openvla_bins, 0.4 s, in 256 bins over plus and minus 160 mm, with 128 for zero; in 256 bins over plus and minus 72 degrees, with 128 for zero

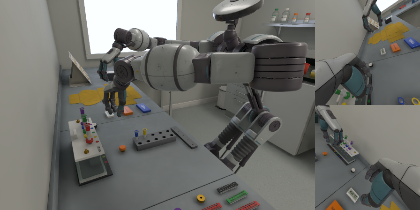R -274 -166 1120, 0 92 40, -72 27 -64, 52, tips 21 22 153, 33 94 154, 9 95 154. L -186 27 843, -5 90 43, 76 31 -57, 24, tips 21 -36 153, 34 -80 154, 9 -80 154. Base. Camera 544, 1 -92 -40

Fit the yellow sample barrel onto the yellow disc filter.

128 128 128 128 128 128 111 128 128 128 128 128 128 128 128 128 189 156 152 128 128 128 51 128 128 128 128 128 128 128 128 128 128 128 128
